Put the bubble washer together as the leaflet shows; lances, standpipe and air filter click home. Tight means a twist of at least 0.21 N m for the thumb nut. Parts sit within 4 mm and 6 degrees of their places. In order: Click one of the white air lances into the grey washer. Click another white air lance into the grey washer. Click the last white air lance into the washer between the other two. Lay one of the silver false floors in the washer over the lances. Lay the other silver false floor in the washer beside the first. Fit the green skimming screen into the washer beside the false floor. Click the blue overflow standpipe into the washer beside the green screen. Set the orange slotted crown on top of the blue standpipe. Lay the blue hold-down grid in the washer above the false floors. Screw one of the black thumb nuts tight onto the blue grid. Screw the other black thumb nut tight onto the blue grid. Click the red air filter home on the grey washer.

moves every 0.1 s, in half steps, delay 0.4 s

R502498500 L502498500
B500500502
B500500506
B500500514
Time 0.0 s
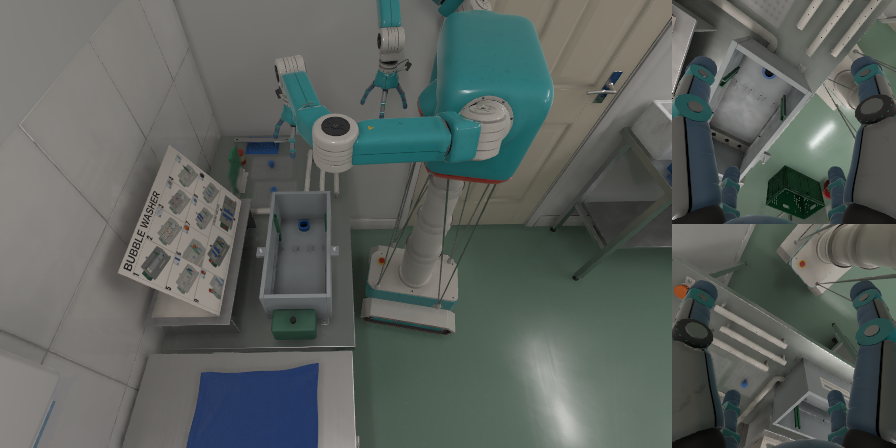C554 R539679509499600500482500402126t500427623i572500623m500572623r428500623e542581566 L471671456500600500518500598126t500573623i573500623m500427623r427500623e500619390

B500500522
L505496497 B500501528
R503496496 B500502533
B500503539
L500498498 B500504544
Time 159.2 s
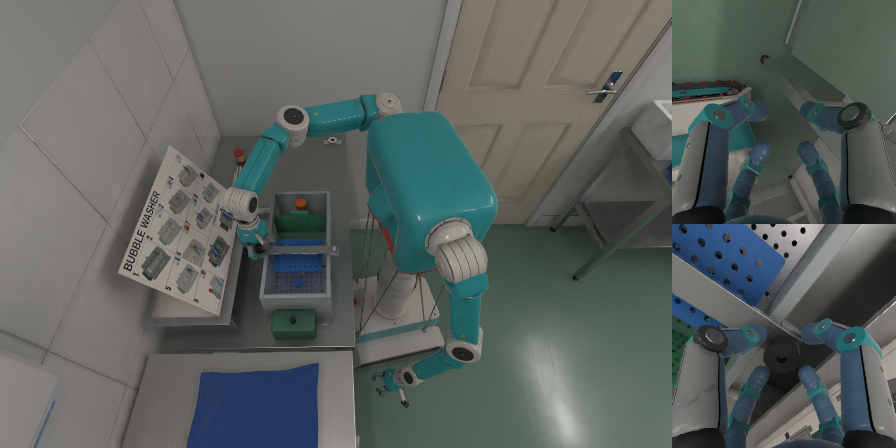C554 R438723394501600501400501504043t500472623i528500623m500528623r472500623e467662459 L540865325452588505461484409040t500527623i526500623m500474623r474500623e591751329

R502498500498388502500
R502496500498388502500
R502498502498388500500
R500498500498386502500e498506500
R500498498498386502500
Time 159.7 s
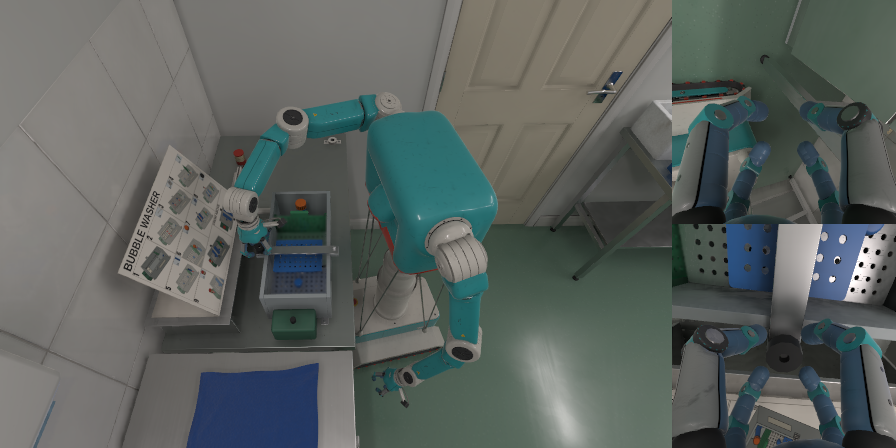C554 R438723394501600501447501415043t500472623i528500623m500528623r472500623e467663459 L540865325452588505461484409040t500527623i526500623m500474623r474500623e591751330

R500496500498388502500
R502498502498388500500e500502502
R502498500498388502500
R502496500498388502500
R502498500498388500500
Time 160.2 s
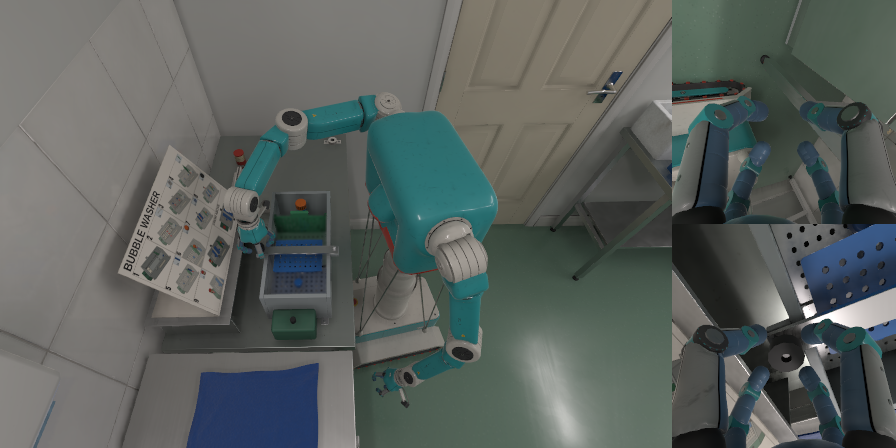C554 R438723394501600501547500412043t500472623i528500623m500528623r472500623e466665459 L540865325452588505461484409040t500527623i526500623m500474623r474500623e591751330

R500498500498388502500e500502500
R500498500498388502500
R502496500498386502500
R502498500498388500500e500502500
R500498500498396502500
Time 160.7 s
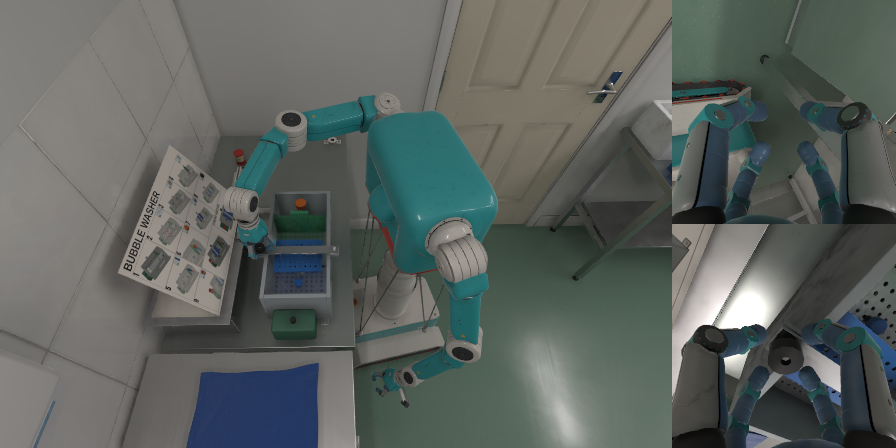C554 R438723394501600500599499486043t500472623i528500623m500528623r472500623e466667460 L540865325452588505461484409040t500527623i526500623m500474623r474500623e591751330

R500496500498436502500
R502498500500476500500
hold
hold
R502496500500502500500t500503500i496500500m500496500r504500500
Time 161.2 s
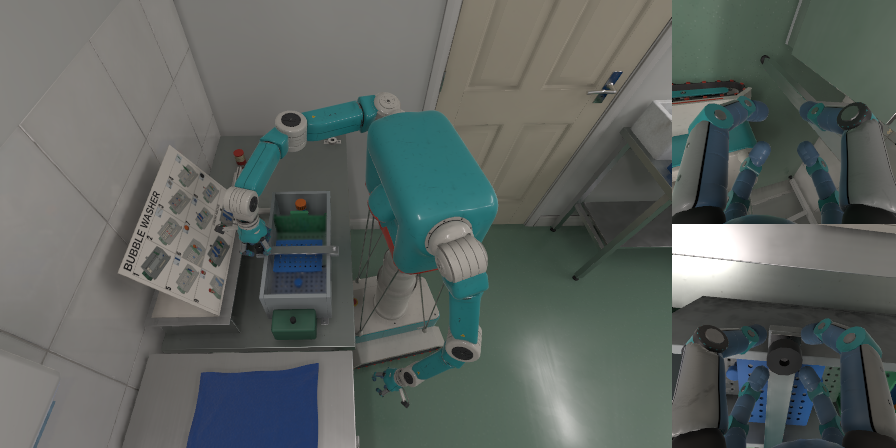C554 R438723393501600500558499581043t500472623i528500623m500528623r472500623e466667460 L540865325452588505461484409040t500527623i526500623m500474623r474500623e591751330

R502496502500504500500t500511500i489500500m500488500r512500500
R500498500500506500500i489500500
R500498500500512500500t500503499i494500498m500494498r506500498
R500498500500520500500t500511494i482500490m500481489r520500489
R500498500500530500500t500520487i471500480m500468478r532500478
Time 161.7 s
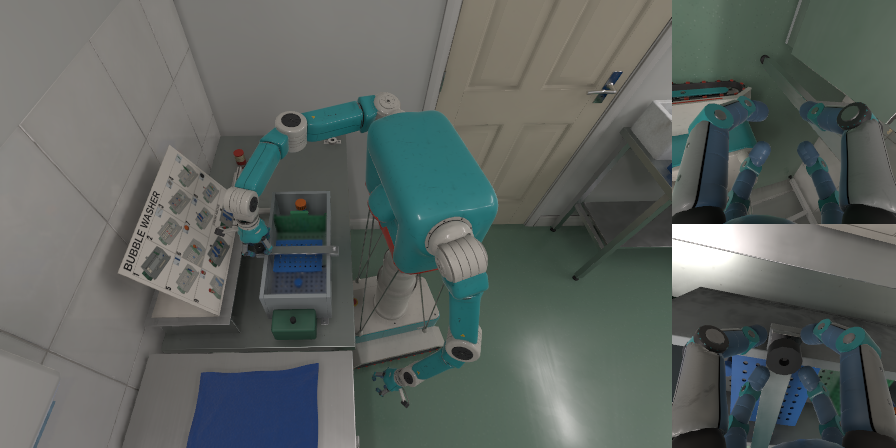C554 R439723394501600500555499583040t500473623i527500623m500527623r473500623e466668460 L540865325452588505461484409040t500527623i526500623m500474623r474500623e591751330

R500496500500546500500t500520488i471500480m500468479r533500478
R500496500502562500500t500522486i468500476m500465474r536500473
R500496500502584500500t500524483i465500472m500462470r538500469e503492496
R500494500502602500500t500525482i464500470m500461468r539500467
R500494500502612500500
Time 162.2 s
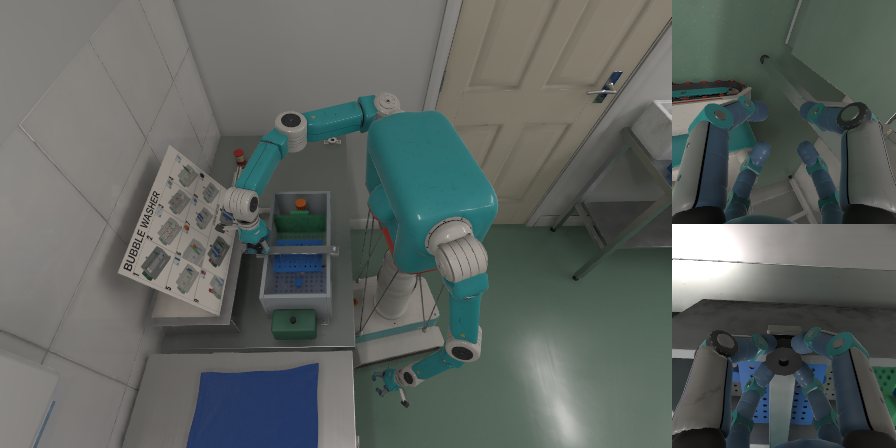C554 R439723394501600500570499571023t500483621i517500621m500519622r481500622e466668460 L540865325452588505461484409040t500527623i526500623m500474623r474500623e591751330

R500494498502614500500
R500494498502612500500e503488496
R498494498502614500500
R498494498502612500500
R498494498502612500500
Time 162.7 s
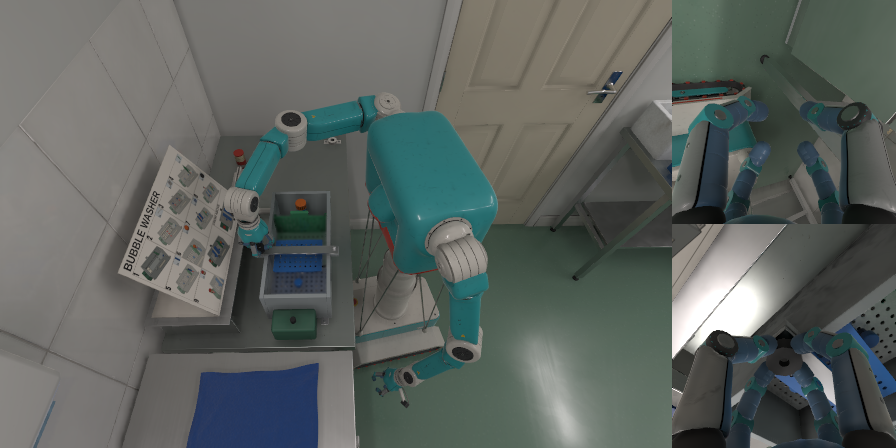C554 R439724394501600500600499493022t500483620i517500621m500519622r481500622e466667460 L540865325452588505461484409040t500527623i526500623m500474623r474500623e591751330

R498494498502614498500e503492494
R496494497502614498500
R496494497502614500500
R496494499502614500500i463500469r538500469
R496494499502614500500e503488496
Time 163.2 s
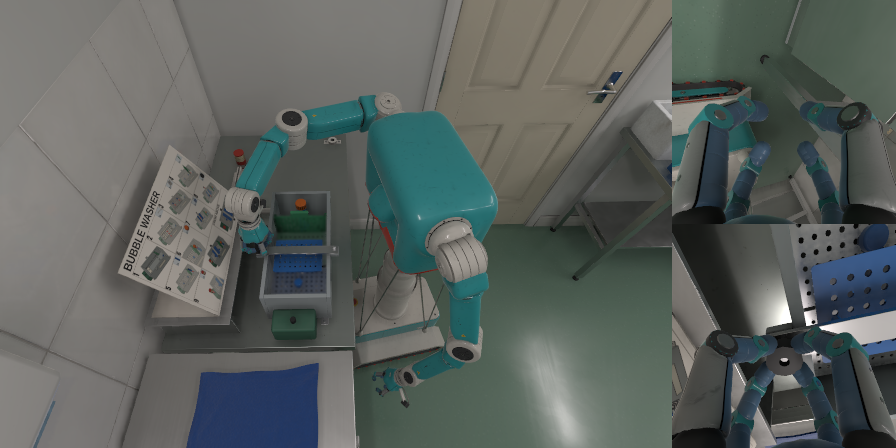C554 R439724394501600501544500410022t500483620i517500621m500519622r482500621e466666460 L540865325452588505461484409040t500527623i526500623m500474623r474500623e591751330

R496496499502614500500
R496496499502614500500
R496494499502614498500
R496496501502612498500e503488494
R496496501502612500500
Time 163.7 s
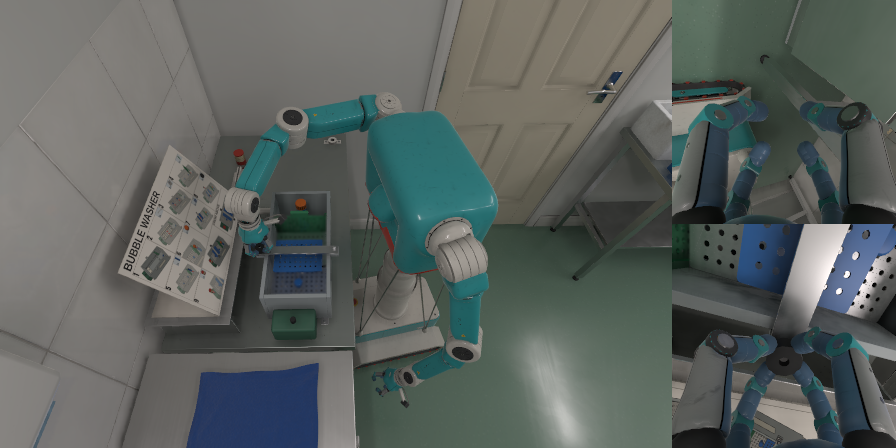C554 R439724394501600501444501417022t500483620i517500621m500518622r482500621e467664459 L540865325452588505461484409040t500527623i526500623m500474623r474500623e591751330

R496494501502614500500
R496496501502614498500
R498496502502614498500e503488494
R498496502502614500500
R498496502502614500500
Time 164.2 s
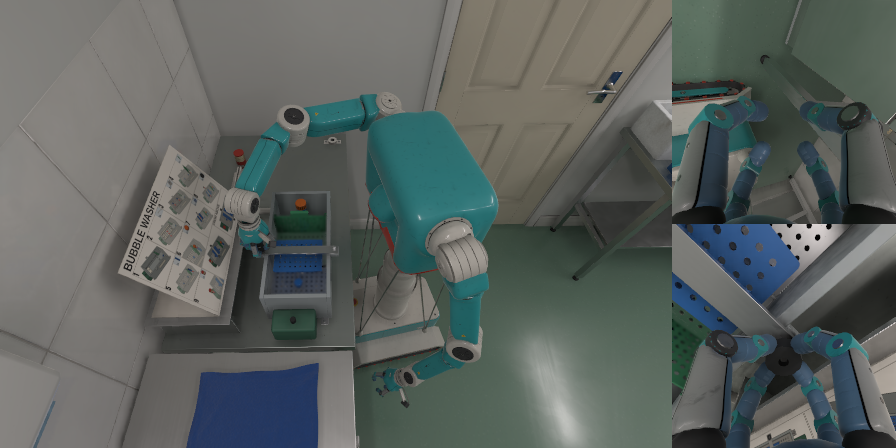C554 R439724393501600501400501496022t500483621i517500621m500518621r481500621e467662459 L540865325452588505461484409040t500527623i526500623m500474623r474500623e591751330

R498496502502612500500
R498496502502600500500
R500496502502584500500e503490496
R500496502500552500500
hold
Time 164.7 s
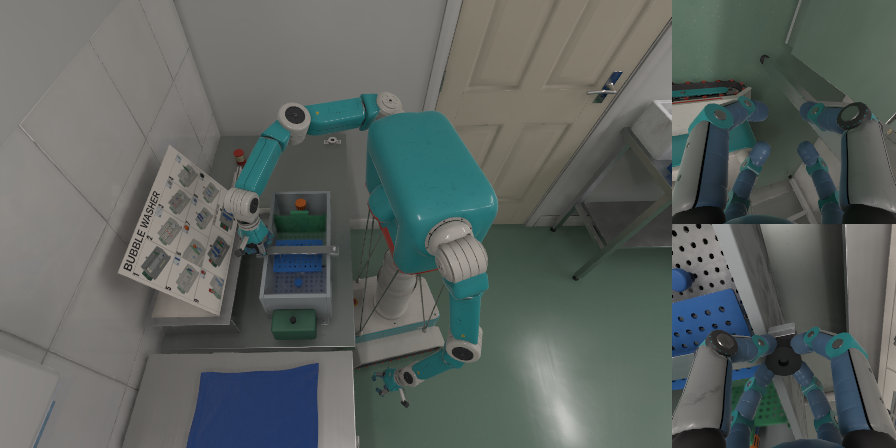C554 R439724393501600501457500590022t500483620i517500621m500518621r481500622e468660458 L540865325452588505461484409040t500527623i526500623m500474623r474500623e591751330

hold
Rt500523486i466501474m500465473r536501473
Rt500519489i471500480m500470479r531500479
Rt500507497i489500495m500488495r512500495
R500496502500498500500t500499500i501500500m500501500r499500500
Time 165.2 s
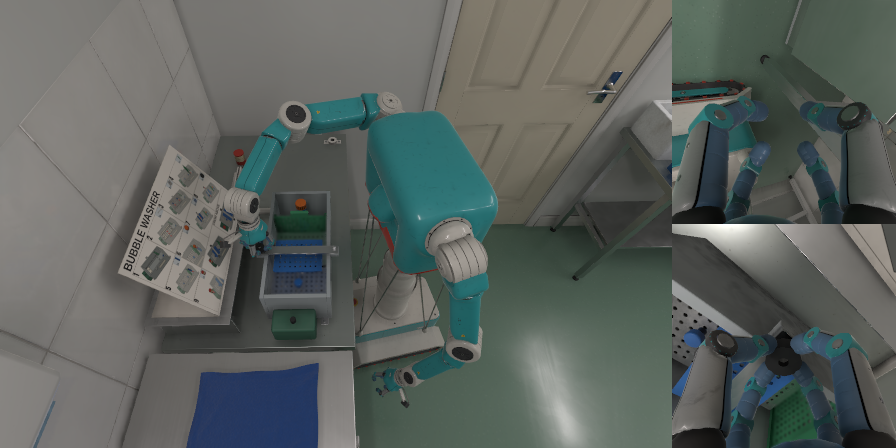C554 R439724394501600500506500600022t500483620i517500621m500518622r481500622e468658458 L540865325452588505461484409040t500527623i526500623m500474623r474500623e591751330

R500496500500492500500t500498500i502500500m500502500r499500500
R500498500500482500500t500497500i503500500m500503500r498500500
R500498500498464500500t500497500i503500500m500503500r497500500
R502498500498442500500t500494501i507500501m500506501r494500500
R502498502498416500500i507500501m500506501r494500500e498504500
R502498500498398500500t500495501i506500501
R502496500498390502500t500497501i504500501m500503500
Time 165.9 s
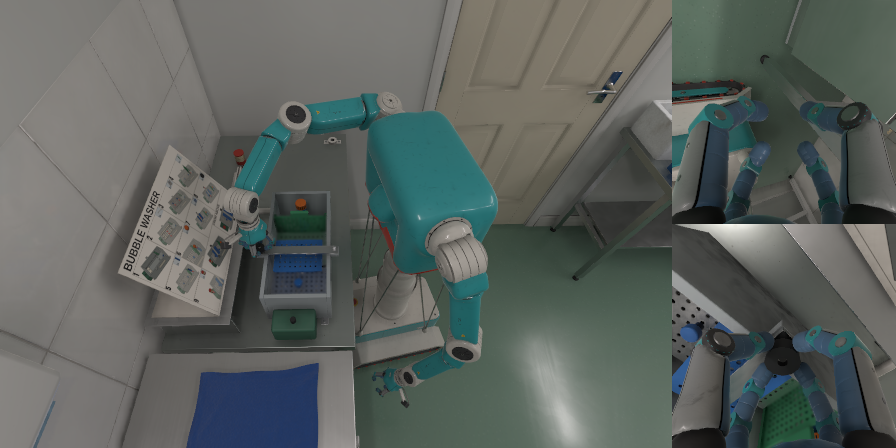C554 R438723394501600501496500600029t500479621i520500621m500522622r478500623e468658458 L540865325452588505461484409040t500527623i526500623m500474623r474500623e591751330

R502498500498386502500
R500498500498386502500m500501500e498508500
R502498500498388500500t500499500
R502496500498388500500i501500500
R502498500498386502500e498504500
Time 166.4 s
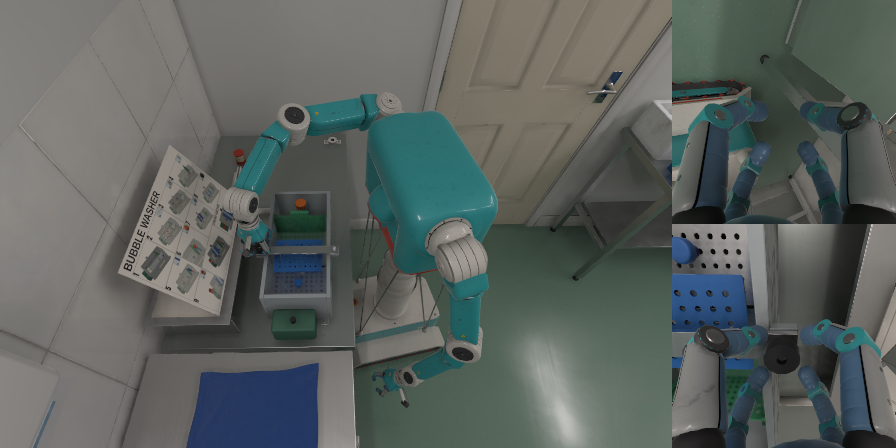C554 R438723394501600501429501570041t500473622i527500622m500527623r472500623e468660458 L540865325452588505461484409040t500527623i526500623m500474623r474500623e591751330

R500498500498388502500
R500496500498388502500
R502498500498388500500
R502498500498388500500e500504500
R502496500498388502500
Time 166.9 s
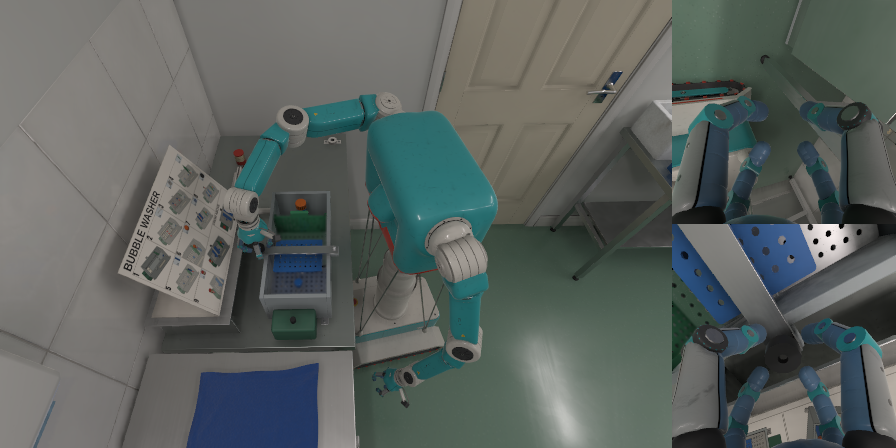C554 R438723394501600501407501462043t500471623i528500623m500528623r471500623e467663459 L540865325452588505461484409040t500527623i526500623m500474623r474500623e591751330

R500496500498388502500
R500498500498388502500
R502498500498388500500e500504500
R502498500498386502500
R500496500498388502500
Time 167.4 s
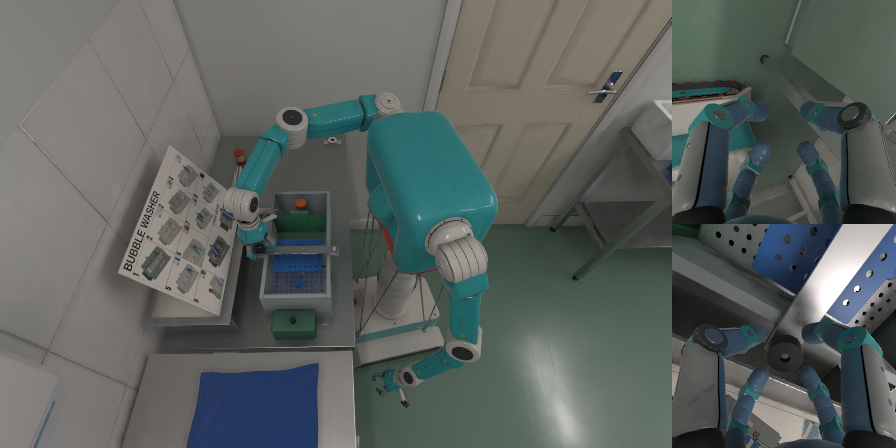C554 R438723394501600501475501403043t500471623i529500623m500528623r471500623e467664459 L540865325452588505461484409040t500527623i526500623m500474623r474500623e591751330

R502498500498388502500
R502498500498388502500e498504500
R502496500498388502500
R500496500498388500500
R500498500498388500500e502502500
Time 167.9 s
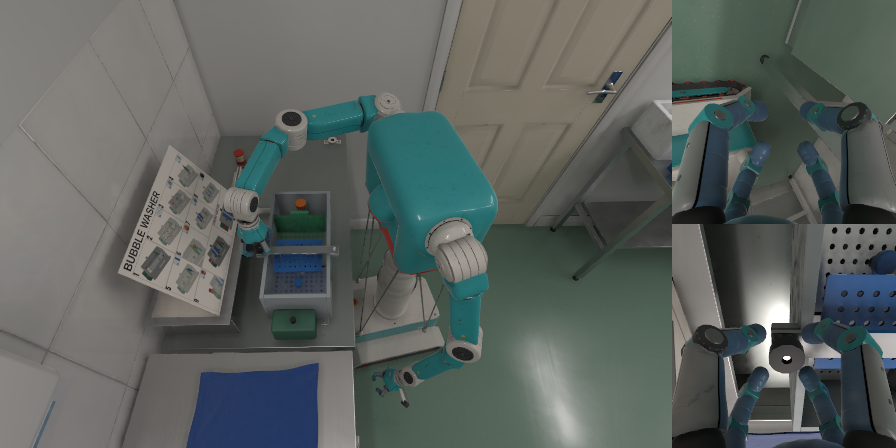C554 R438723394501600500578500438043t500471623i529500623m500528623r471500623e466666460 L540865325452588505461484409040t500527623i526500623m500474623r474500623e591751330

R500498500498386502500
R502496500498386502500
R502498500498396502500
R500498500498434502500
hold
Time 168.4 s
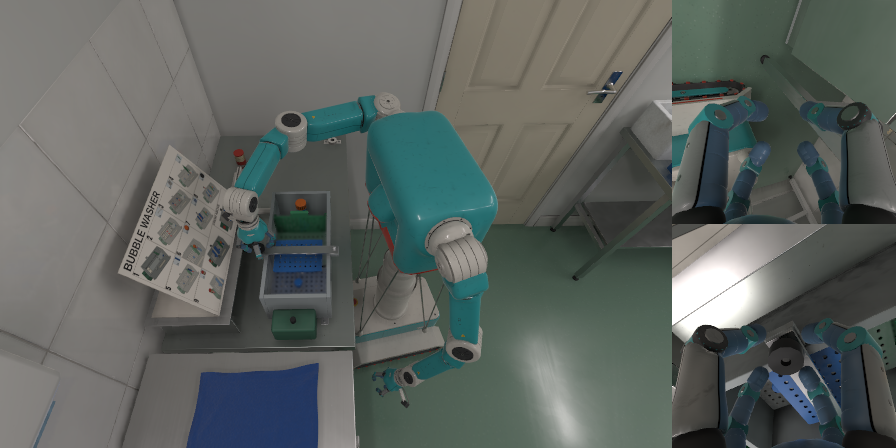C554 R438723394501600500593499537043t500471623i529500623m500528623r471500623e466668460 L540865325452588505461484409040t500527623i526500623m500474623r474500623e591751330

hold
R502498500500500500500
Re498494498
hold
hold
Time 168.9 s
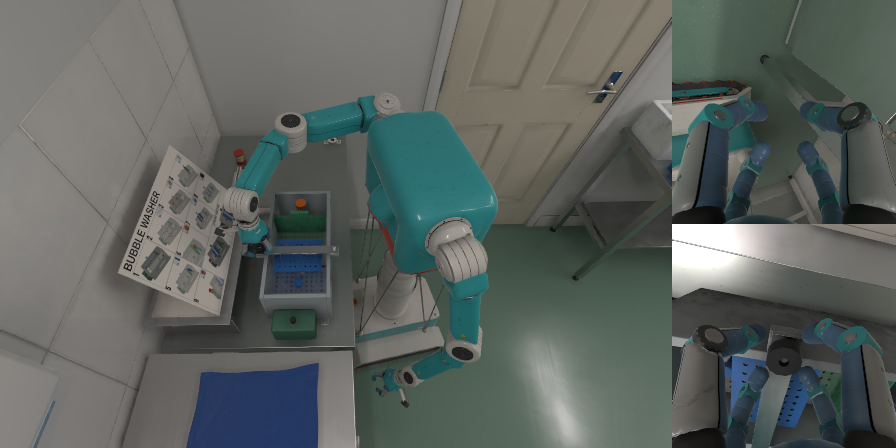C554 R438723394501600500555499583043t500471623i529500623m500528623r471500623e466669460 L540865325452588505461484409040t500527623i526500623m500474623r474500623e591751330

R502496500500502500500t500503500i496500500m500496500r503500500
Rt500511500i488500500m500488500r511500500
R502496500500506500500t500511500r511500500
R500498500500512500500t500504500i496500499m500495499r504500499
R500498500500520500500t500511494i482500491m500481490r518500491
R500498500500530500500t500521486i469500478m500467477r532500478
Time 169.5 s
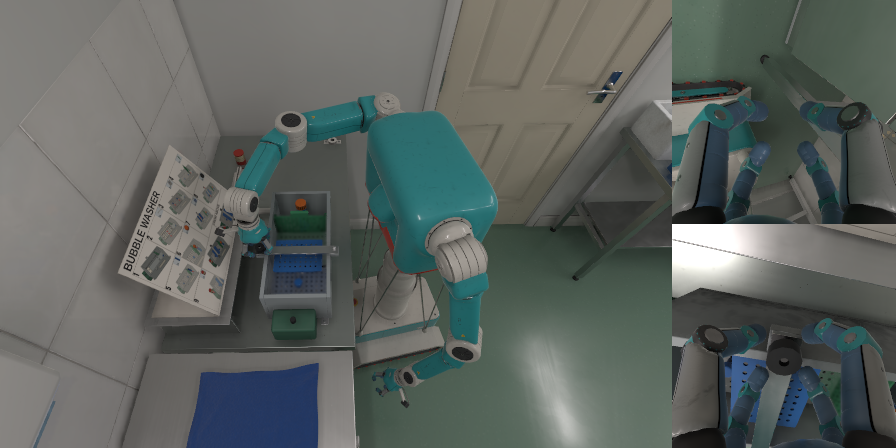C554 R438723394501600500555499583042t500472623i528500623m500528623r472500623e466668460 L540865325452588505461484409040t500527623i526500623m500474623r474500623e591751330

R500498500500546500500t500528480i462500468m500460466r540500468
R500496500502562500500t500526481r539500468
R500494500502584500500m500461467e502492498
R500494500502602498500t500523484i466500473m500463471r536500472
R500494500502610498500t500524484i465500472m500462469r537500471
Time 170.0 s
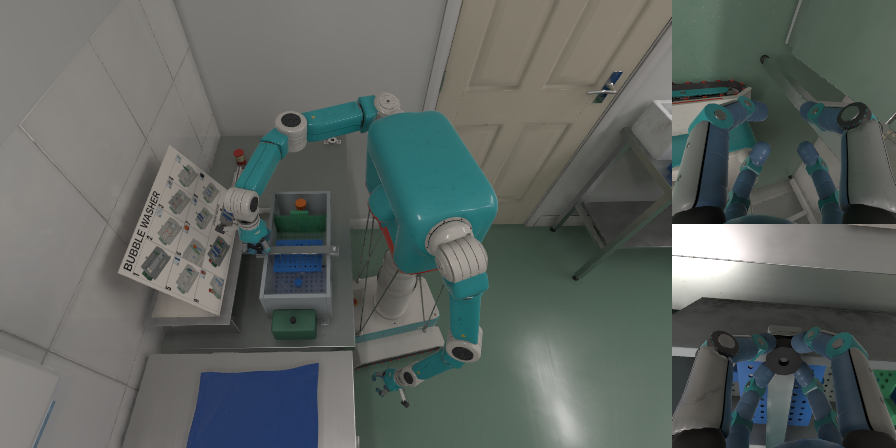C554 R439724394501600500567499574023t500482621i517500621m500519622r480500622e466668460 L540865325452588505461484409040t500527623i526500623m500474623r474500623e591751330

R500494498502614500500t500525483i464500470m500461467r538500469e502492498
R500496498502614500500
R498494498502612500500t500525482i464500469
R498494498502612500500e502492498
R498494498502614500500
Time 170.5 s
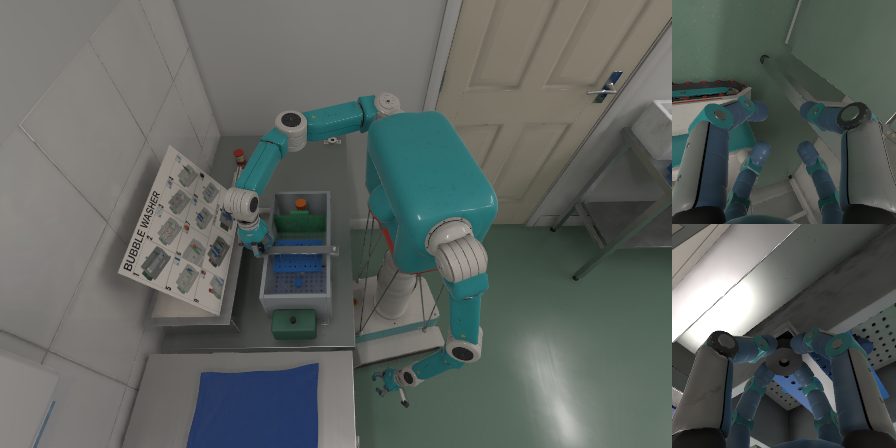C554 R439724394501600501600499503022t500483621i517500621m500519622r481500621e466668460 L540865325452588505461484409040t500527623i526500623m500474623r474500623e591751330

R498494498502614500500
R496496497502614498500e503494492
R496496497502612498500
R496494497502612500500
R496496499502614500500e502490498
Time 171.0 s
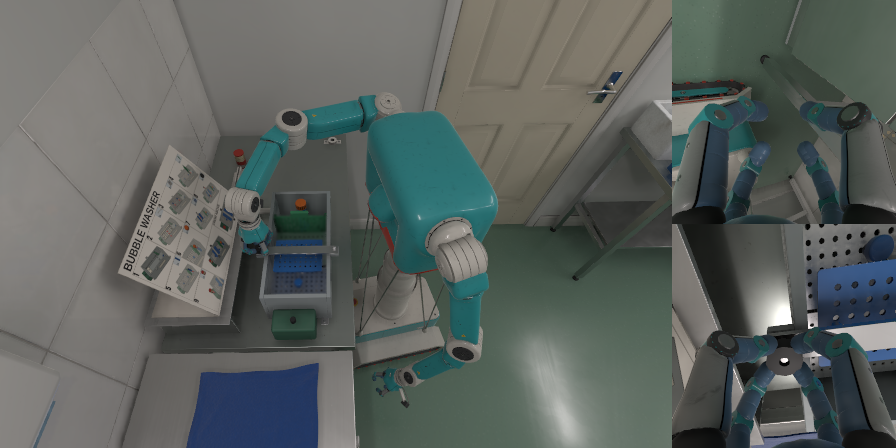C554 R439724394501600501561500421022t500483621i517500621m500519622r481500621e466666460 L540865325452588505461484409040t500527623i526500623m500474623r474500623e591751330

R496496499502614500500
R496496499502614500500
R496496499502612498500
R496496501502612498500e503490496
R496496501502614500500
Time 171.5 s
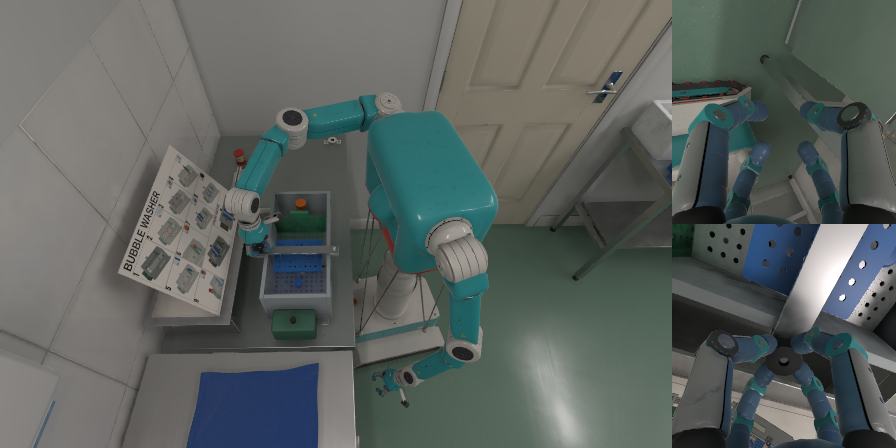C554 R439724394501600501452501412022t500483621i517500621m500518622r481500621e467664459 L540865325452588505461484409040t500527623i526500623m500474623r474500623e591751330

R496496501502614500500
R496496501502612500500e504490501
R496496501502614500500
R498496502502614498500
R498496502502614498500e504488499
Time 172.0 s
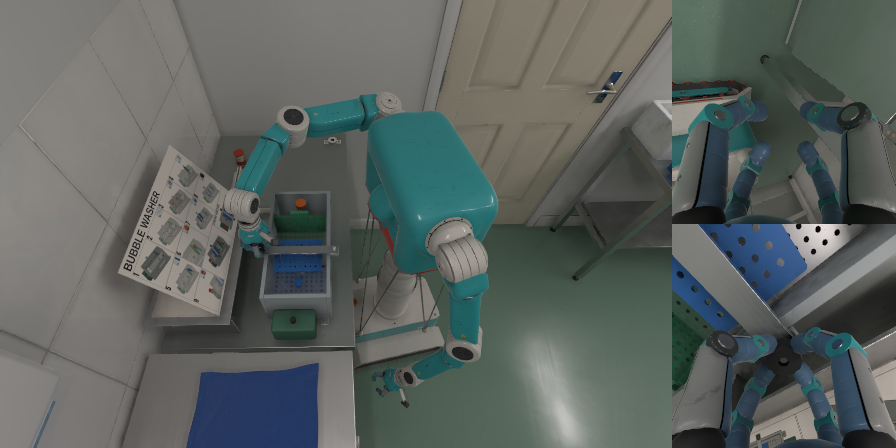C554 R439724393501600501400501497022t500483621i517500621m500518621r481500621e467662459 L540865325452588505461484409040t500527623i526500623m500474623r474500623e591751330

R498496502502610500500
R500496502502600500500
R500496502500584500500
R500496502500550500500t500523485i466500473m500464472r536500473
Rt500518490i472501481m500470480r530501481
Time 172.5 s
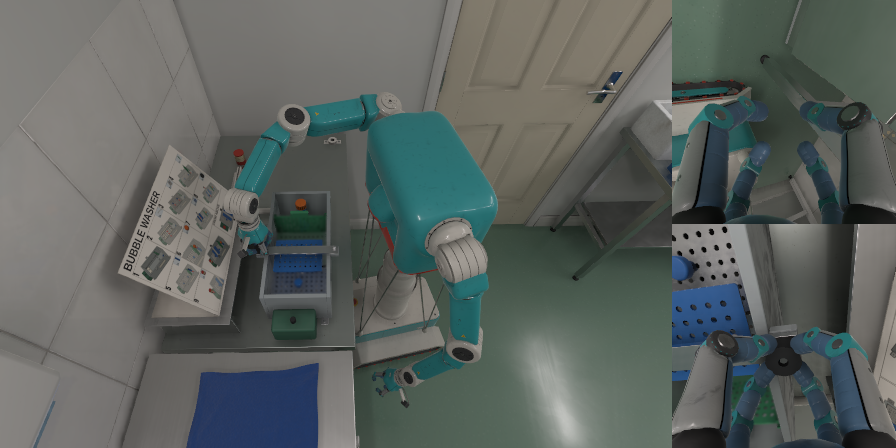C554 R439724393502600501439501579022t500483621i517500621m500518621r481500621e468660458 L540865325452588505461484409040t500527623i526500623m500474623r474500623e591751329

Rt500517491i473501482m500471481r529501482
R500496502500500500500t500517490
Rt500514493i479500488m500477487r523500487
Rt500505498i492500497m500491497r509500497
R500496500500498500500t500499500i501500500m500501500r499500500
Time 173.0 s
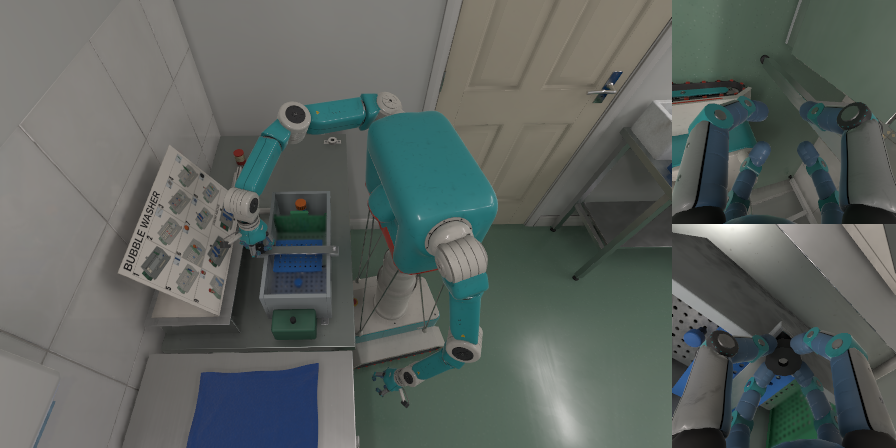C554 R439724393501600500505500600022t500483621i517500621m500518622r481500622e468659458 L540865325452588505461484409040t500527623i526500623m500474623r474500623e591751330

R500496500500492500500t500498500i502500500m500502500r498500500
R500498500500482500500t500497499i503500499m500503499r498500499
R502498500500462500500t500496499i504500499m500503499r497500499
R502498500498442500500t500494501i507500501m500506500r495500500e500500500
R502498500498418502500i507500502r495500501
R502498500498398502500t500496502i506500502m500504501
R502498500498388500500m500503501
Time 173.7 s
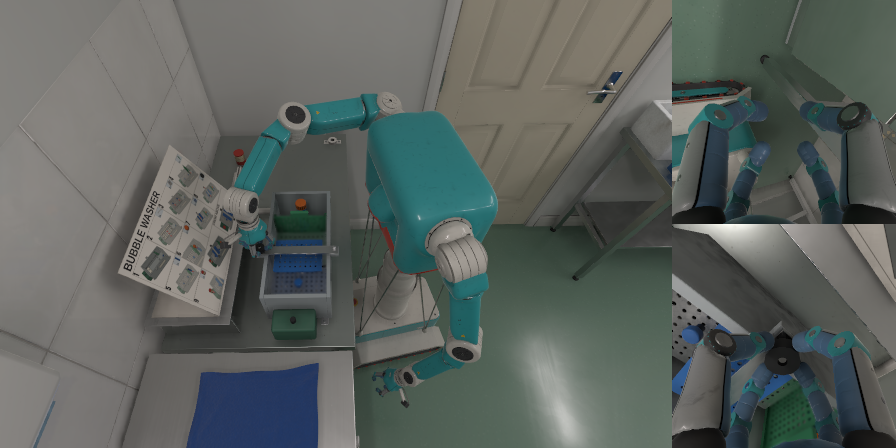C554 R438724394501600500499500600028t500479622i519500621m500521622r477500623e468659458 L540865325452588505461484409040t500527623i526500623m500474623r474500623e591751330

R502498500498388500500e498510500
R502496500498388502500t500499500
R502496500498386502500i501500500
R500498502498386502500e498506502
R500498500498388500500
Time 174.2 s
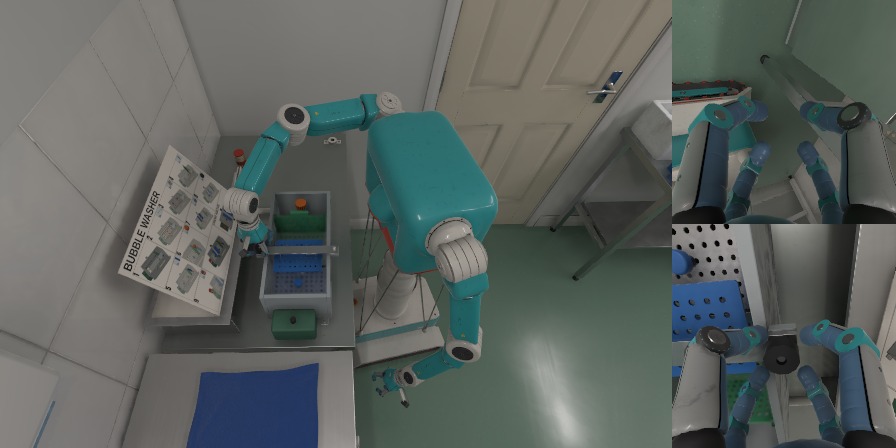C554 R438724394501600501428501569041t500473623i527500623m500527623r472500623e468661458 L540865325452588505461484409040t500527623i526500623m500474623r474500623e591751330

R502496500498388500500
R502498500498388502500e498506502
R500498500498386502500
R500498500498386502500
R502498500498388500500e500504502
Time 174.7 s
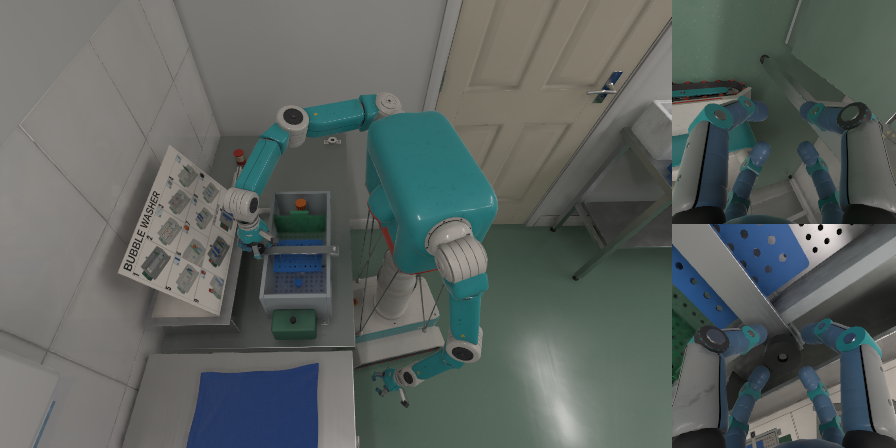C554 R438724394501600501404501472042t500472623i528500623m500528623r472500623e467663459 L540865325452588505461484409040t500527623i526500623m500474623r474500623e591751330

R502496500498388502500
R502496500498388502500
R502498500498388500500
R500498500498388500500e500504498
R500498500498388502500
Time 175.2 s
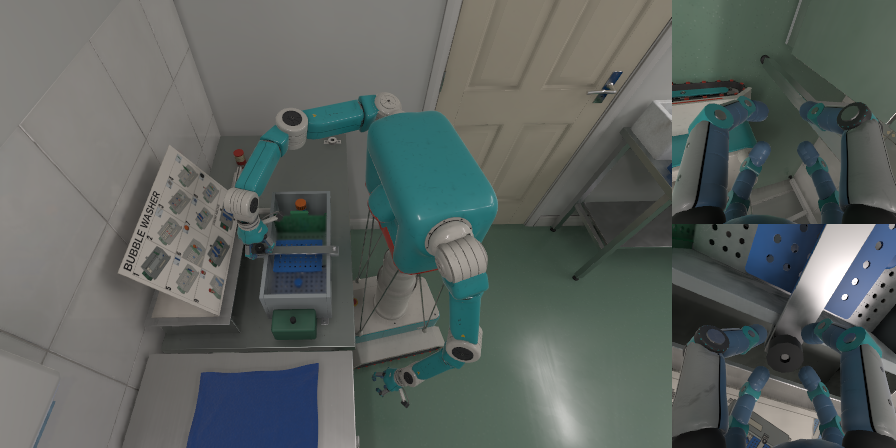C554 R438724394501600501476501403042t500472623i528500623m500528623r472500623e467665459 L540865325452588505461484409040t500527623i526500623m500474623r474500623e591751330

R502496500498386502500
R502498500498386502500
R500498500498388502500e500502500
R502498500498388502500
R502496500498388502500
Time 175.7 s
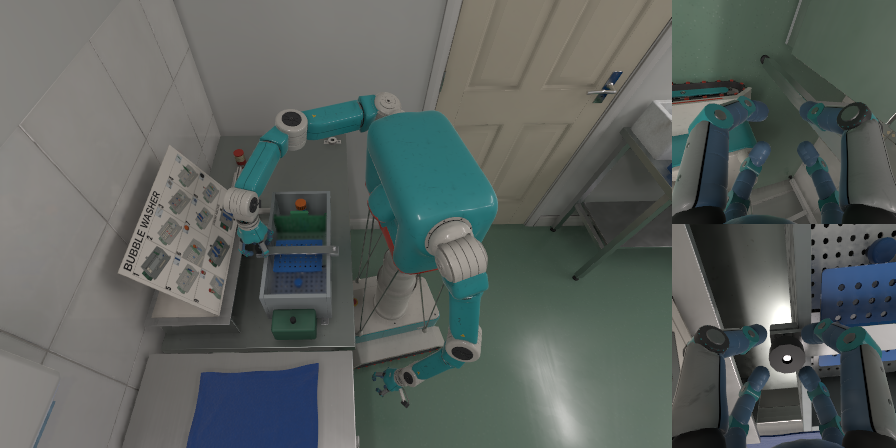C554 R438724394501600500564500423042t500472623i528500623m500528623r472500623e466666460 L540865325452588505461484409040t500527623i526500623m500474623r474500623e591751330

R502498500498388500500
R500498500498388500500e498502498
R500496500498396502500
R500496500498434502500
R502498500500476500500
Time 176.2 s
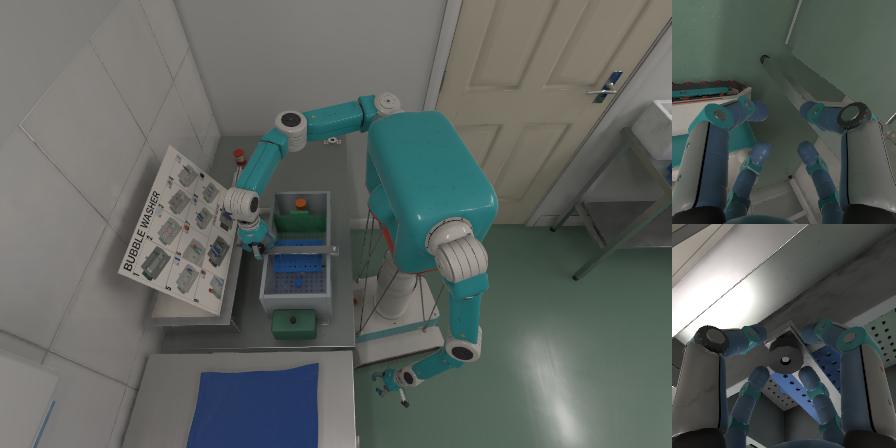C554 R439724394501600500596499527042t500472623i528500623m500528623r472500623e466668460 L540865325452588505461484409040t500527623i526500623m500474623r474500623e591751330

R502498500500496500500
hold
hold
Rt500504500i496500500m500496500r504500500
R500496500500502500500t500512500i488500500m500489500r512500500
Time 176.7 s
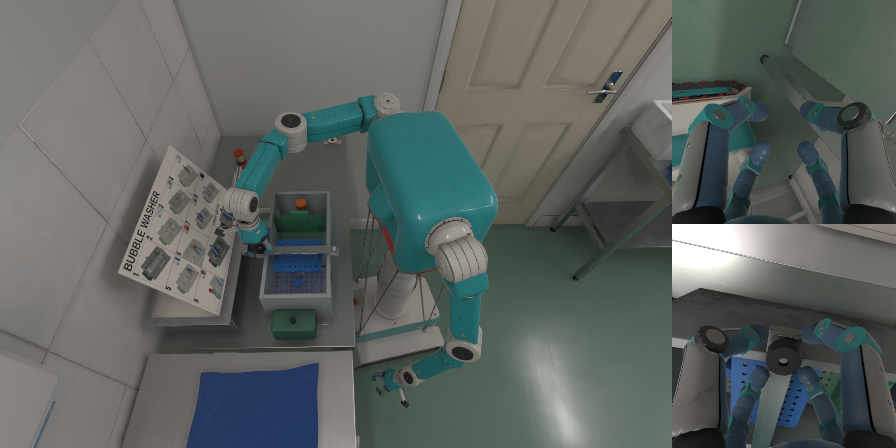C554 R438724394501600500555499583042t500472623i528500623m500528623r472500623e466669460 L540865325452588505461484409040t500527623i526500623m500474623r474500623e591751330

R500496500500508500500t500509500i491500500m500491500r509500500
R502498500500512500500t500509496i487500495m500487495r513500495
R502498500500520500500t500517489i474500484m500473484r527500483
R500498500500530500500t500519489i474500483m500472482r529500482
R500496500500546500500t500519489i474500483m500471482r529500481
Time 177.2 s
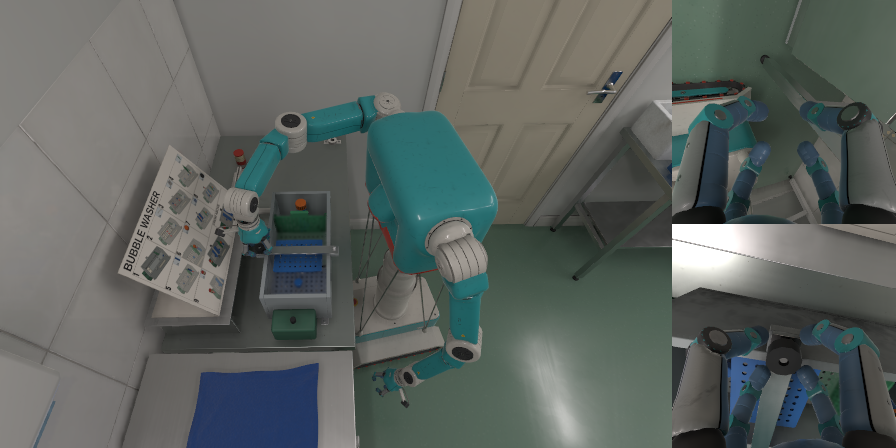C554 R438724394501600500555499583035t500476623i525500623m500525623r475500623e466669460 L540865325452588505461484409040t500527623i526500623m500474623r474500623e591751330

R500494500502562500500t500520488i472500481m500469479r531500479e500492500
R500496500502584500500i473500482m500470480r530500480
R500496500502602500500i472500481m500469479r532500479
R500494500502610500500t500522485i468500476m500465474r535500474e502492498
R500494498502612498500t500525482i465500472m500462470r537500470
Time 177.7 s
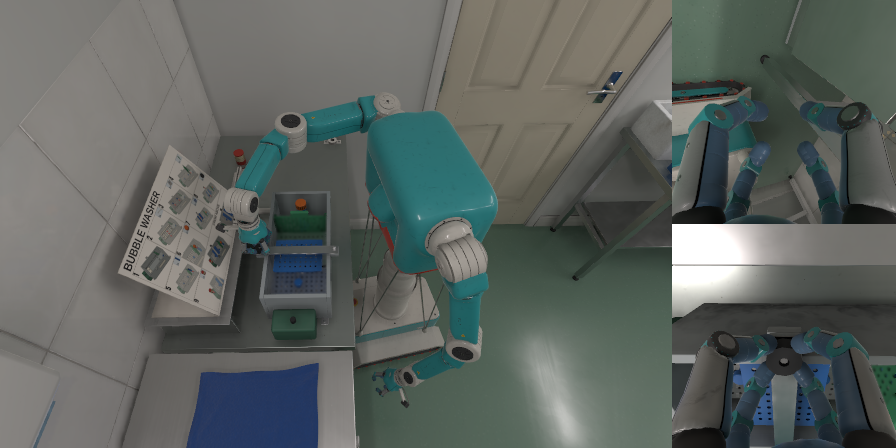C554 R439724394501600500574499567023t500483621i517500621m500519622r481500622e466669460 L540865325452588505461484409040t500527623i526500623m500474623r474500623e591751330

R500494498502614498500t500526481i464500470m500461467r538500468
R500494498502614500500e503490496
R498494498502614500500
R498494498502612500500
R498494498502612500500
